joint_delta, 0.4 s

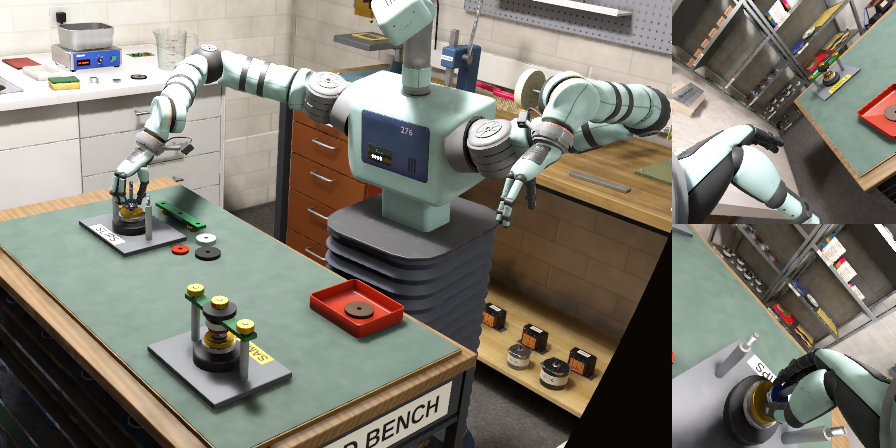R joints 83 85 -79 104 83 -64 75, 563 -345 89, 1 0 -100, 99 -13 1, 18, tips 12 23 104, 20 53 105, 6 55 105. L joints 71 126 -49 111 134 -74 33, 397 459 282, 0 0 -100, -100 0 0, 81, tips 13 10 103, 18 -89 104, 3 -90 105. Torso joints 239. Camera 1547 996 767, -72 -57 -40, -64 76 7

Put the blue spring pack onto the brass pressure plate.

R491496499500487508506502t500499500i500502500m500501500
